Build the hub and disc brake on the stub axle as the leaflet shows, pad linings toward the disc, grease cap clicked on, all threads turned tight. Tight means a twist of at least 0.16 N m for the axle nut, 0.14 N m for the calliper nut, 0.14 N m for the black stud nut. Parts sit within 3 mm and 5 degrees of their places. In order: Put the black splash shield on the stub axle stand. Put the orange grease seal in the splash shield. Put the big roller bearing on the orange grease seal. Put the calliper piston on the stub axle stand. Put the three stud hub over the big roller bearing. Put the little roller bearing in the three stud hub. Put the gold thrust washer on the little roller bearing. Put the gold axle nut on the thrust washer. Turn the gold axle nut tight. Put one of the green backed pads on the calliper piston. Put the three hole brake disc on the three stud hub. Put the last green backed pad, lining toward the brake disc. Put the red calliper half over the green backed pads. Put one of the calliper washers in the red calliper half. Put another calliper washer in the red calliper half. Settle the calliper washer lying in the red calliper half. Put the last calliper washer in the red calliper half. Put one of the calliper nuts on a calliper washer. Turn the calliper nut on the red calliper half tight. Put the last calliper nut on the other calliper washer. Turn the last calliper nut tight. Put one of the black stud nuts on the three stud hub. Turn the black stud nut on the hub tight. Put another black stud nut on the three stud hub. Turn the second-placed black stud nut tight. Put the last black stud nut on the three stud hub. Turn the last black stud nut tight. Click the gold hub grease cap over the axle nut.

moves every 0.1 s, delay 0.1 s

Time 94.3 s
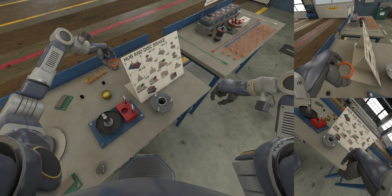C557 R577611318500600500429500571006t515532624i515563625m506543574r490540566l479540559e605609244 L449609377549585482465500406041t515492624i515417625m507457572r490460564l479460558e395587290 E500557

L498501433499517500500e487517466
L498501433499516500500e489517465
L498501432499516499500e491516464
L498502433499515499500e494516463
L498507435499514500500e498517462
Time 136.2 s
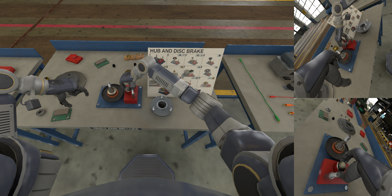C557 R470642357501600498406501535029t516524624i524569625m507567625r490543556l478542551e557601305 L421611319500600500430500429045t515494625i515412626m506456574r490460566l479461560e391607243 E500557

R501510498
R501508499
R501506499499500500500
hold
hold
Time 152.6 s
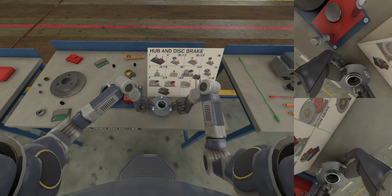C557 R534649332413550504549587498005t516539623i525559626m507560625r490540562l479539556e567629257 L505650333587549496549413498004t516462623i525443626m506443626r490460562l479461556e419615282 E500557

Rl500500498
R501498499r500501497l500501498 L499498500i494527486m499524484r500499497l500499498
R501492499 L499492499
R501483500 L499483500
R500471500t506540474i494472486m497475486r499501498l500501499 L498471501m499525484r499499499l500499499e496488513
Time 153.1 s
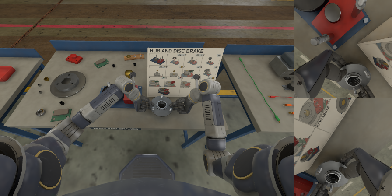C557 R534649332413550504550587497004t515540623i524560626m507560625r490541558l479540553e568629257 L505649333587550496550413498004t515462623i524442626m506442626r490459558l479460553e419615282 E500557

R500461500 L497461501e495484517
R499457503e519488525 L496457503e497483519
R499458506e523484528 L495458506t506461476r500499499l500499499e499482520
R498459509500501500500e526480530 L495459511500501500500e499479522
R496458511500502500500e528475531 L494458515500503500500e500476524
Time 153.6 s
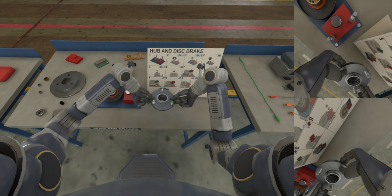C557 R533631334413550504550587497004t515540623i525559626m507560625r490542556l478541552e575624267 L504632335587550496550413498004t515462623i524442626m506442626r490458557l478459552e417608290 E500557

R494457514501504500500e530470533 L492457520501505500500e501472526
R493457517501506499500e529464533 L490456525501506500500e503468527
R492460518501506499500e525462532 L490460527500506500500e504468525
R492464518501506500500e520462529 L490464526500506500500e505470521
R494472514500504500500e516468522 L492472520e505476516
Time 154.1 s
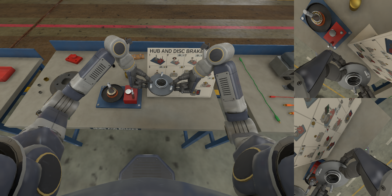C557 R530611343414550511550586494004t515540623i525559626m507560626r490542556l478541552e588608284 L501611346586550489549413494004t515462623i524442626m506442626r490458556l478458551e418594302 E500557

R496479510500502500500e512474515 L494479514501502500500e503482511
R498488504m497475484r500501499l500501499e507485508 L496488506
R500493499501501500500e503494503 L497493501
Re501498501
R501496498
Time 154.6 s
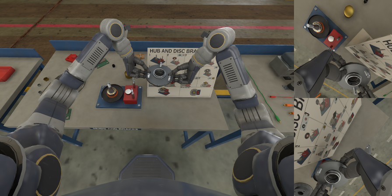C557 R527603348415550515549587491004t515540623i525559626m507560625r490543556l478542551e593598290 L499604353586550485549413491004t515462623i524442626m506442626r490458556l478458551e419587306 E500557

Lt506462477i494528485m499526483r500499499
B500504498
B500512495
B500522490
B500531487
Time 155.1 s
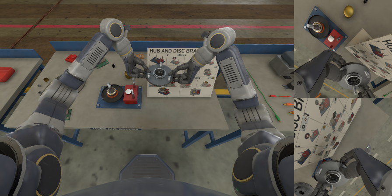C557 R527603348414549515548587491004t515540623i525559626m507560625r490543555l478542551e592598290 L498603353585550485549413491004t515462623i525443626m506442626r490457555l478458551e418587306 E500557

B500539484
B500546481
B500553477
B500558474
Rt507539475i493472486m497474484 B501562472
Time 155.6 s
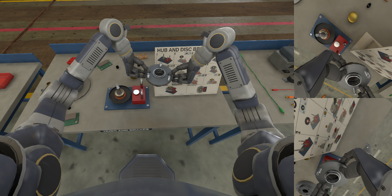C557 R527603348414549515549587492004t515540623i525559626m507560625r490543555l478542551e593598290 L498603353586550485549413491004t515462623i525443626m506442626r490457555l478458551e419587306 E500557

B501566472
B501569471
B501570470
B501569469
B501568470
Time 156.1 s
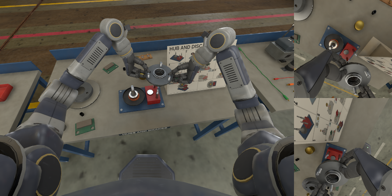C557 R527603348414549515549587491004t515540623i525559626m507560625r490543555l478542551e593598290 L499603353586550485549413491004t515462623i525443626m506442626r490457555l478458551e419587307 E500557

B501566471
B500563473
B500558475
B500553477
Lt506462478m498526482 B501546480
